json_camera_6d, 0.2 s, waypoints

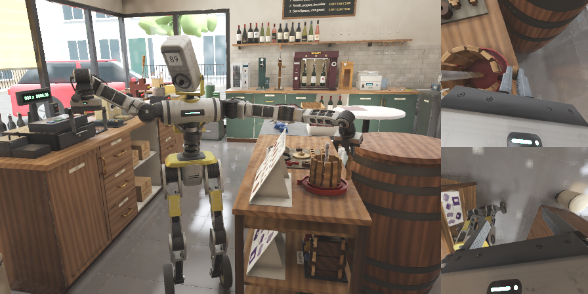R -536 -78 1262, 2 96 28, -97 8 -21, 110. L 610 27 1442, 36 70 62, 75 18 -64, 11. Base. Camera 645, -2 -96 -28
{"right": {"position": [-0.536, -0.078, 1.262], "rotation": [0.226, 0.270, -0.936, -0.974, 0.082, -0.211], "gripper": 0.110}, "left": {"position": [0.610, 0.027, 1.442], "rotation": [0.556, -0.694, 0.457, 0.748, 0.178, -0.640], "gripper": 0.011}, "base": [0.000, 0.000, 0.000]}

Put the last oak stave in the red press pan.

{"right": {"position": [-0.536, -0.078, 1.262], "rotation": [0.226, 0.270, -0.936, -0.974, 0.082, -0.211], "gripper": 0.110}, "left": {"position": [0.588, 0.041, 1.439], "rotation": [0.556, -0.694, 0.458, 0.748, 0.177, -0.640], "gripper": 0.000}, "base": [0.000, 0.000, 0.000]}
